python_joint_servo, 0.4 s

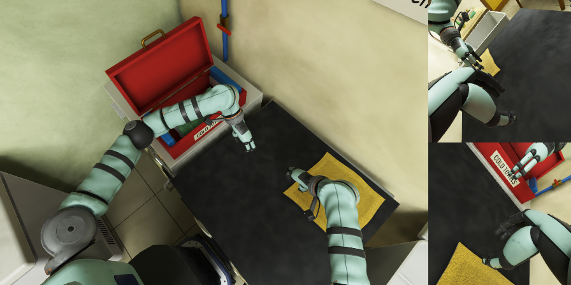R joints 86 30 -73 54 128 -65 -34, 624 -22 946, 9 -2 -100, 15 99 0, 38, tips 12 14 105, 18 64 105, 4 65 105. L joints 69 48 -44 66 133 -98 -32, 581 195 975, 0 0 -100, -4 100 0, 38, tips 12 -14 104, 18 -65 105, 3 -65 105. Torso joints 252. Base. Camera 322 -23 1693, 24 37 -90, 75 -66 -7
right.servo_j([1.510, 0.531, -1.267, 0.935, 2.237, -1.134, -0.596])
right.gripper.move(0.038)
right.move_thumb(0.012, 0.014, 0.105)
right.move_index(0.018, 0.064, 0.105)
right.move_middle(0.004, 0.065, 0.105)
left.servo_j([1.210, 0.840, -0.761, 1.151, 2.320, -1.702, -0.563])
left.gripper.move(0.038)
left.move_thumb(0.012, -0.014, 0.104)
left.move_index(0.018, -0.065, 0.105)
left.move_middle(0.003, -0.065, 0.105)
torso.move(0.252)
base.move(0.000, 0.000, 0.000)

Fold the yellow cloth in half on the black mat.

right.servo_j([1.448, 0.502, -1.334, 0.926, 2.118, -0.960, -0.403])
right.move_thumb(0.013, 0.014, 0.105)
left.gripper.move(0.037)
left.move_thumb(0.013, -0.014, 0.104)
